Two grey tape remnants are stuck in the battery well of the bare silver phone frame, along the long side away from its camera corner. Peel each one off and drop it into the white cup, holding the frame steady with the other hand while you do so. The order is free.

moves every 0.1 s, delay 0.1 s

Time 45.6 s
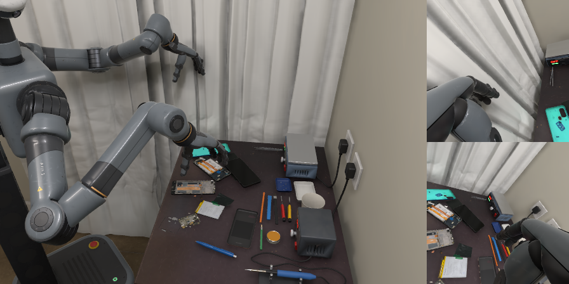C535 R487663452499600500580500561096t517487622i529606624m506607625r482607621e405658391 L473642561500600500421500439096t517513622i529394623m506393625r482393621e382637586

hold
Lt507496501i500497499m500499500
Lt537474501i501488494m500491498r500496499
Lt558444488i503473483m500475493r499487495
Lt552418468i504468476m500462483r497473485
Lt513411453i503476481m500469484r497470480
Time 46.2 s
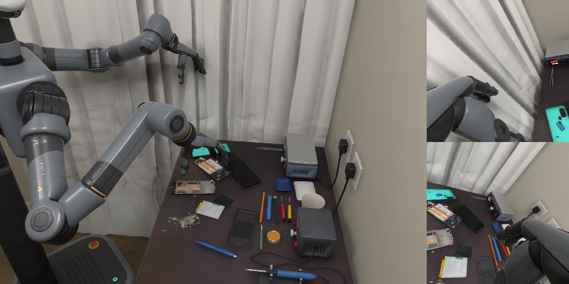C535 R487663452499600500580500561096t517487622i529606624m506607625r482607621e405658391 L473642561500600500421500439084t565478619i531378616m506376621r481385618e382637586

Lt484434462m500480485
Lt480467482i501494494m500491491r499490493
R500500502 Lt487490496i500497496m500498497r499493495
R501500503 Lt494503507i499505504m500529518r500502501
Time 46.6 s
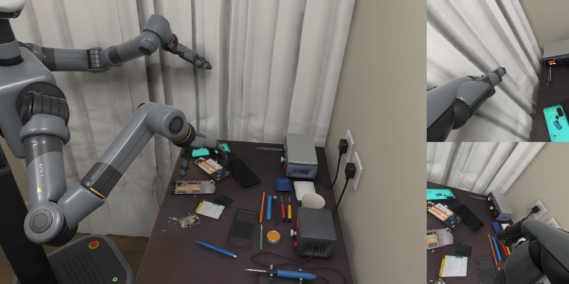C535 R487663452499600500580500560096t517487622i529606624m506607625r482607621e404658391 L473642560500600500420500440029t564401576i533361601m506349603r480373612e382637585

Lt490511514i499511510m500584515r504543508
Lt483517516i497526518m500605475r507583483
Lt477517512m500578446r506580449
Lt482513506r503545441
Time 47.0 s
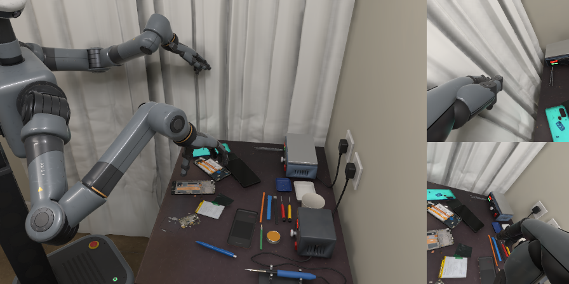C535 R487664453499600500579501561096t517487622i529606624m506607625r482607621e405658392 L473642562500600500421500439000t550412591i531378615m506448605r486439612e382637586

Lt489505500i499507503r500509462
R499500499 Lt497504501m500500493
R499500499 Lt499502501m500499495r500500496
Rm500498500 Lm500499496
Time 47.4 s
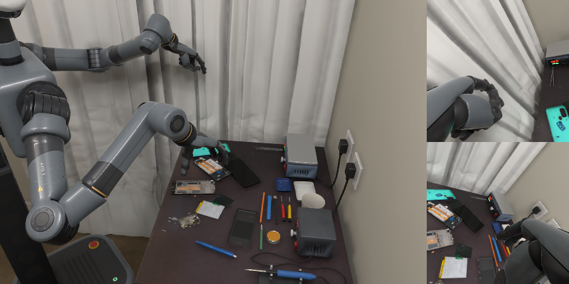C535 R487664452499600500580500561096t517487622i529606624m506607625r482607621e405658391 L473642561500600500421500439000t536421594i530389620m506460568r487463561e382637586

Rm500481499r501490501 Lr500500499
Rm500456486r504458495
Ri500499500m500444464r505437468
Rm500457457r504448448
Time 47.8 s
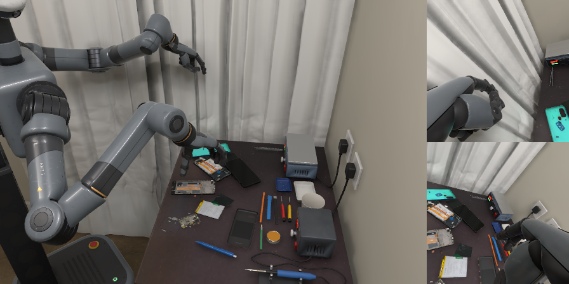C535 R487664452499600500580501560086t517487622i529606624m506574618r485579621e404658391 L473642561500600500421500439000t536422595i530390620m506460565r487463559e382637586

Rm500481468r501475453
Rm500495486
Rm500498494r500500492
Rm500500495
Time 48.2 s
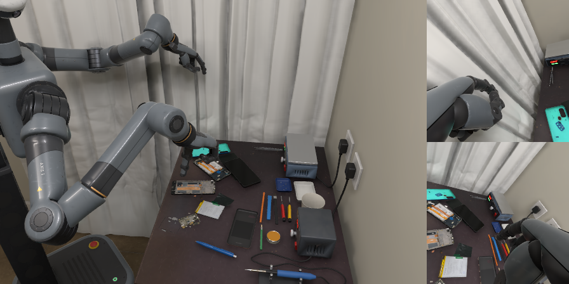C535 R487664452499600500580501560071t517487622i529605624m506544579r487540569e404658391 L473642561500600500421500439000t536422595i530390620m506460565r487463559e382637585

Le501507495
Le504517485
Le506523478
Le506522475
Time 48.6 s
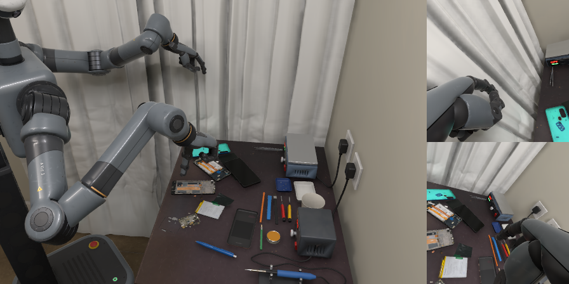C535 R487663452499600500580501561071t517487622i529605624m506544575r487540567e405658391 L473642561500600500421500439000t536422595i530390620m506460565r487463559e384643580

Le506520474
Le504514479
L499501501
hold
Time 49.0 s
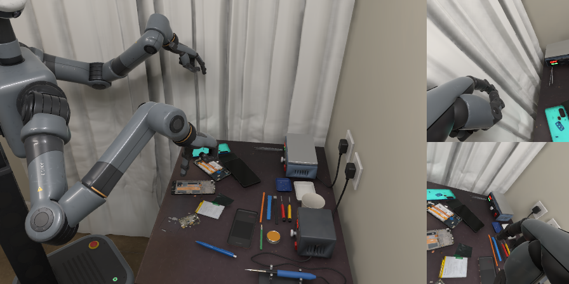C535 R487664452499600500580500561071t517487622i529605624m506544575r487540567e405657391 L473642561500600500421500439000t536422595i530390620m506460565r487463559e385649572

hold
L500500500
Rt500501500i500497501 L500500499
R499506504500503500500t500506502i499488502 L500509494499505499500e495505505
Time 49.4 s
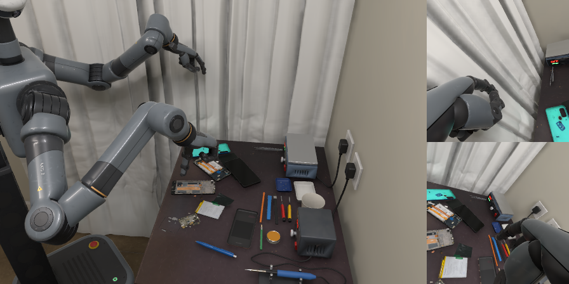C535 R487664452499600500580501561071t517487622i529605624m506544575r487540567e404658391 L473642561500600500421500439000t536422595i530390620m506460565r487463559e385649572

R498515511500507501500t500512502i498484501 L499522487497511498500e487511514
R498520516500510502500t500514501i499487500 L498530483496515498500e482512520
R498521517501511501500t500511500i499490500 L498532482495516498500e481509521
R498521516501511501500t500509499i499489500 L499533481495517498500e481512515
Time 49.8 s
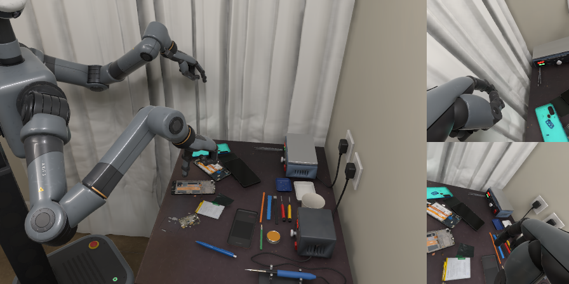C535 R486670457497600501586502551050t517500624i527588625m506544575r487540567e404659392 L473652555502600496412500453000t536422595i530390620m506460565r487463559e379653579

R498522515501511501500t500511500i499488500 L499533480495517498500e482517507
R498522515500510501500t500513500i499489500 L499532480494517497500e483519502
R498522515500510502500t500512500 L499532482494516497500
R498521516501510502500t500509500i500495500 L498533482495516498500
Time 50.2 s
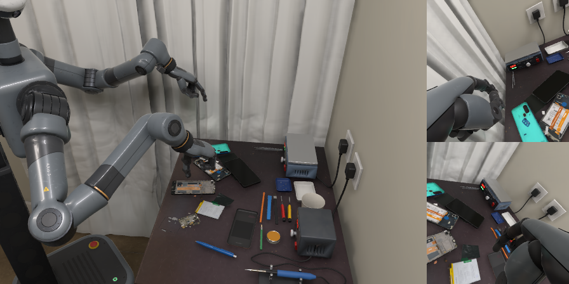C535 R485679464495600502593504537030t517513624i526575625m506544575r487540567e405660393 L472666547503599488403500476000t536422595i530390620m506460565r487463559e372660581

R498522516501511501500t500508500i500495500 L498533481495516498500
R498522515500511501500t500501500i499494499r500500499 L499532481495516497500
R498522515500511501500t500498500i500499500 L499532481495516497500
R498521515501510502500t500502500i500500501 L499533482495516498500
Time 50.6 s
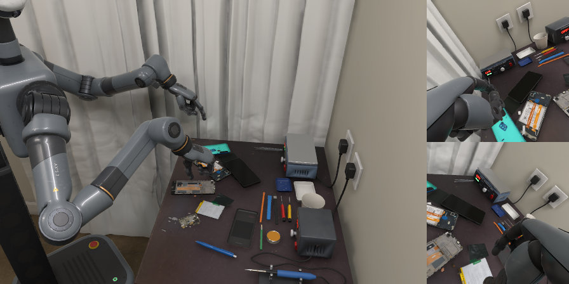C535 R485689471494600503597506522020t517520624i526569625m506544575r487540567e408664397 L472680538502598480400503500000t536422595i530390620m506460565r487463559e366666580

R497521516501510502500t500509498i499492498m500500499 L499532482495516498500
R498522515500511501500t500501500i500500499m500499500 L499533482495516497500
R498522515500511501500t500501500i500502500r500500501 L500532481495516497500
R498522515501510502500m500500501 L499532481495516498500
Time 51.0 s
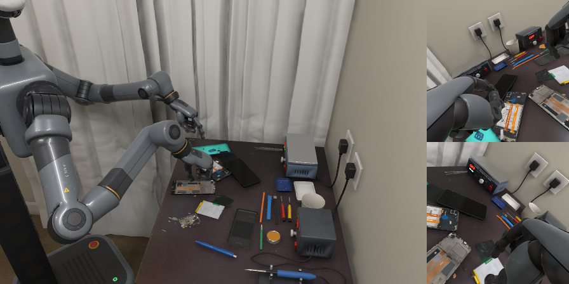C535 R484698477492600505600508506015t517524623i525566624m506544574r487540566e411669402 L471694530500596473403507524000t536422595i530390620m506460565r487463559e364670578

R498522515501510502500i500502501 L499532481495516498500e505496502
R498522516501510501500 L500532482496516497500e507493503
R498522516500511501500 L500532483496516497500
R498521515500511502500 L499532481495516498500
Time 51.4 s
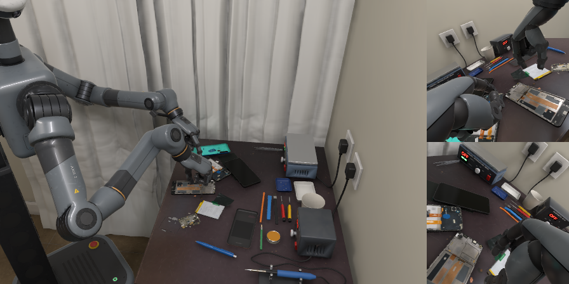C535 R483708484491599508599510491018t517523623i526570625m506544575r487540567e413675410 L471708522496595468412512546000t536422595i530390620m506460565r487463559e367668577

R498521514501510502500 L499532481495516498500
R498515511501507501500 L500522486497511498500
R498506505500503500500
R499500501
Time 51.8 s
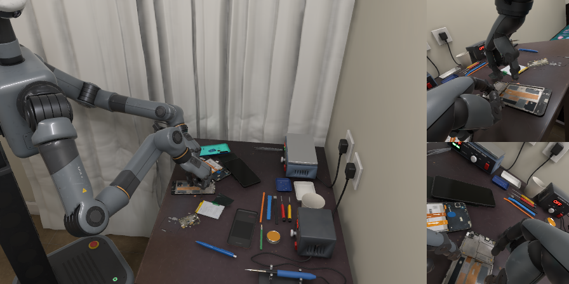C535 R482715490490599510597512478018t517523623i526570625m506544575r487540567e413679415 L471719515491593463423517561000t536422595i530390620m506460565r487463559e371668571

L499499501500500500500
hold
hold
hold
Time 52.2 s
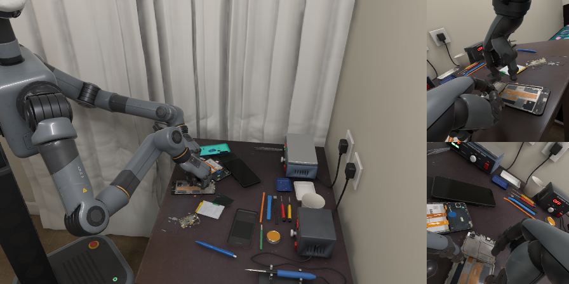C535 R482715490490599509597512478018t517523623i526570625m506544575r487540567e413679415 L470719515491593463423517561000t536422595i530390620m506460565r487463559e371668571

Ri499493500
Ri499487496
Ri499487496
Ri499487495
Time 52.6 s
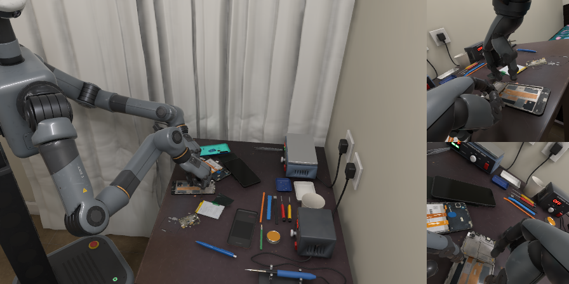C535 R482715490490599509597512478013t517523623i525561623m506544575r487540567e413679415 L470719515491593463423517561000t536422595i530390620m506460565r487463559e371668571

Ri499488494
Ri499488494
Ri499489493
Ri499491494
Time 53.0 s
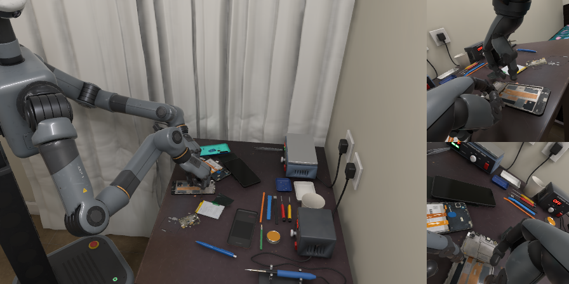C535 R482715490490599509597512478005t517523623i524546616m506544575r487540567e413679415 L470719515491593463423517561000t536422595i530390620m506460565r487463559e371668571

Ri500494495
Ri500496496
Ri500498496
Ri500498496
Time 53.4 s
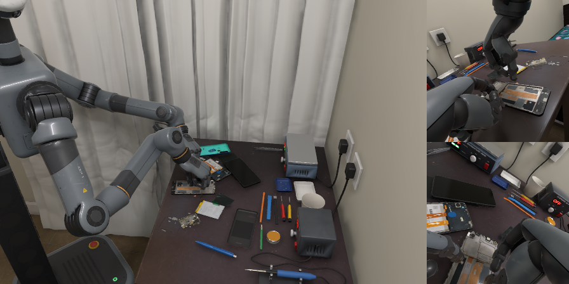C535 R482715490490599509597512478001t517523623i523537608m506544575r487540567e413679415 L470719515491593463423517561000t536422595i530390620m506460565r487463559e371668571

R500501500i500498496 L500501499
R500505499e501498497 L500505497
R500509498 L500510494
R500512498 L501512492
R499511498 L501511492
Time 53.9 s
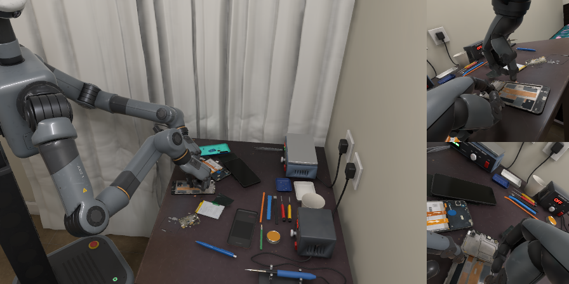C535 R482718489490599509597512478000t517523623i523536605m506544575r487540567e413678414 L471722513491593463423517561000t536422595i530390620m506460565r487463559e372669569

R499506499
L500502499
hold
R500500500
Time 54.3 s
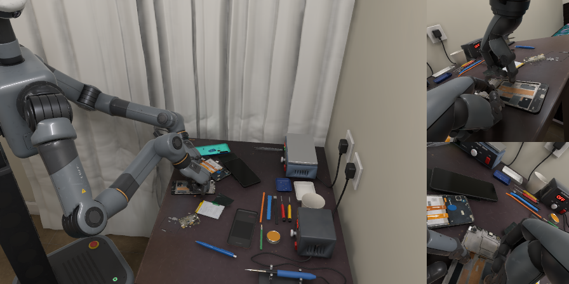C535 R482720489490599509597512479000t517523623i523536605m506544575r487540567e412678414 L471724512491593463423517561000t536422595i530390620m506460565r487463559e372669568

hold
L500502500
L500505500
L500507500
L499508500
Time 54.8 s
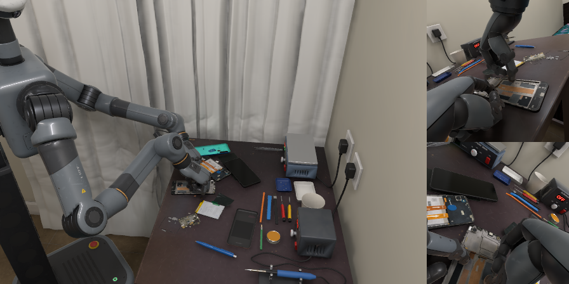C535 R482720489490599509597512478000t517523623i523536605m506544575r487540567e412678414 L471725512492593463423517561000t536422595i530389620m506460565r487463559e373669567

L499508500500500500500
L500508500i500502501
hold
R501501500 L500507500
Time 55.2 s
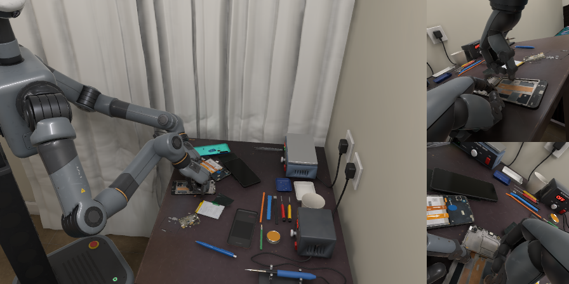C535 R481720489490599509597512479000t517523623i523536605m506544575r487540567e412678414 L471726512493592462423520561000t536422595i530387619m506460565r487463559e372670566

Li500504502
Li499505502
Li499506503
Li499507503
Li499507503
R501502500 L499508500i499508503
R501503500 Li499509503
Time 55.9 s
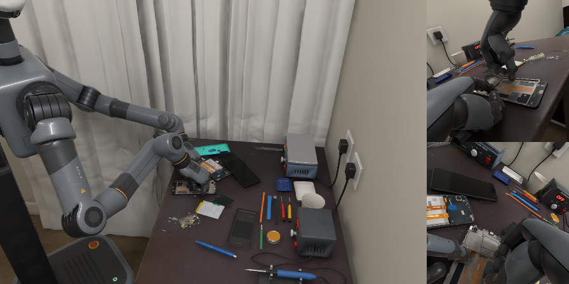C535 R481720489490599509597512478000t517523623i523536605m506544575r487540567e412678414 L471726512494592461423520561000t536422595i530387619m506460565r487463559e372670566

R502504500 L499509500
R502505500 Li499510504
R501504500
R501501500 Li499511504
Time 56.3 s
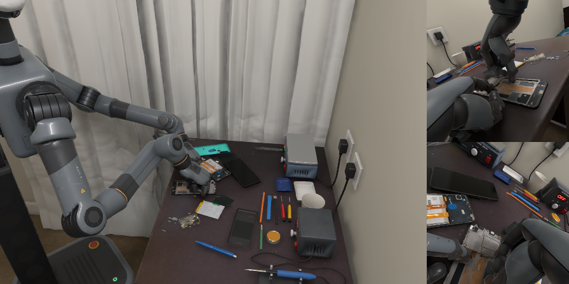C535 R482721489490599509597512479000t517523623i523536605m506544575r487540567e412679414 L471726512494592461423521561000t536422595i530387620m506460565r487463559e372670566

hold
hold
Li499511504
Li499512504
hold
hold
Li499513504
L499510501
R501502500
Li499513504
hold
Li499514504
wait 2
R502502500 L498510501
R504502500 Li499514504
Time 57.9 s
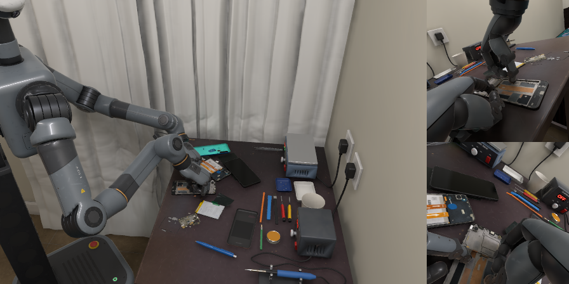C535 R482721489490599509597512479001t517523623i523536605m506544575r487540567e412679414 L471726512495592460423522560000t536422595i530389620m506460565r487463559e372670566

R505502500
R505501500 Li499515504
hold
hold
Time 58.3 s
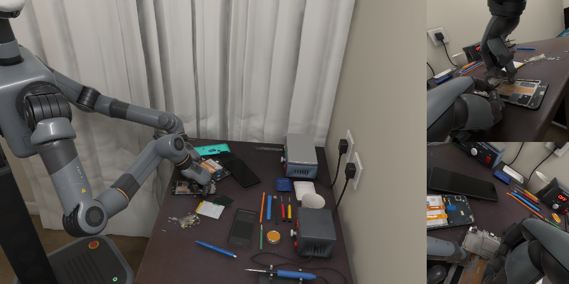C535 R483721489490599509597512479002t517522624i523536605m506544575r487540567e413679415 L471726511495592460423522560000t536422595i530389620m506460565r487463559e372670566

hold
Li499515505
hold
R502502500
R503503500
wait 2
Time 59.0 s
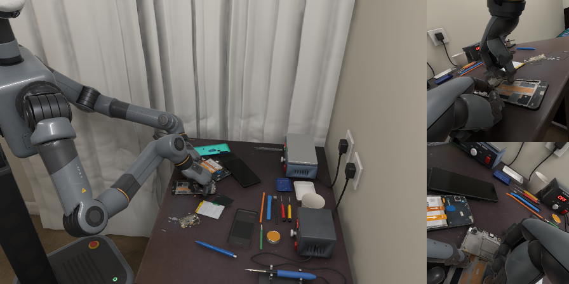C535 R483721489490599509597512479002t517521624i523536605m506544575r487540567e413679415 L471726512495592460423522560000t536422595i530389621m506460565r487463559e372670566

hold
R503502500
R504502500
hold
hold
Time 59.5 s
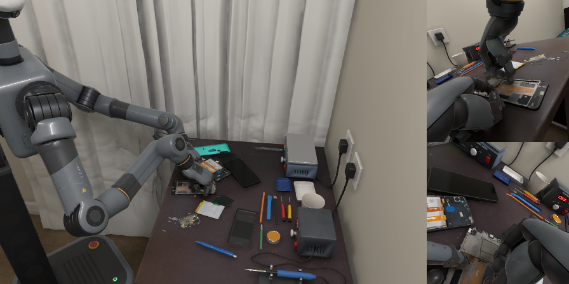C535 R484721489490599509597512479004t516520624i523536605m506544575r487540567e413679415 L471726512495592460423522560000t536422595i530390621m506460565r487463559e372670566

hold
R502502500 Li499515504
R503502500
hold
hold
Li498515504
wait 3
R502501500
Li498516504
hold
hold
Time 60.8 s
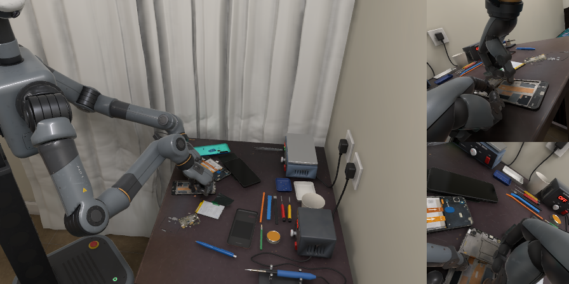C535 R484721489490599509597512479005t516519624i523536605m506544575r487540567e413679415 L471726511495592460423522560000t536422595i530390620m506460565r487463559e372670566

R503501500
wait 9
R502500500
hold
hold
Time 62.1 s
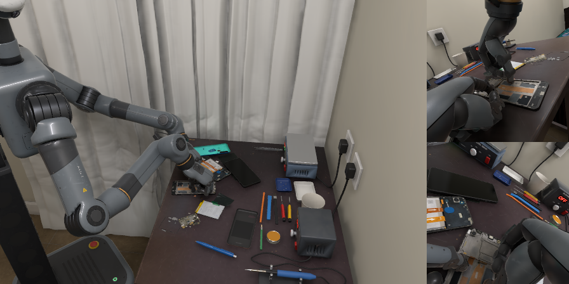C535 R485721489490599509597512479003t516520624i523536605m506544575r487540567e413679415 L471726511495592460423522560000t536422595i530390620m506460565r487463559e372670566

hold
hold
R494497502499500496500
R487493504498500492500
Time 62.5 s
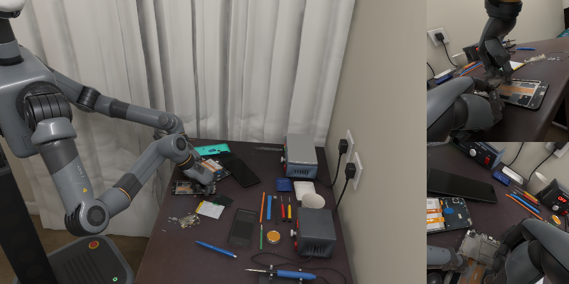C535 R484720489492599509597510478001t517523623i523536605m506544575r487540567e413679415 L472726511495592460423522560000t536422595i529390621m506460565r487463559e372670566

R484492504498500490500
R486492504498499491500
R492496502499499495500
hold
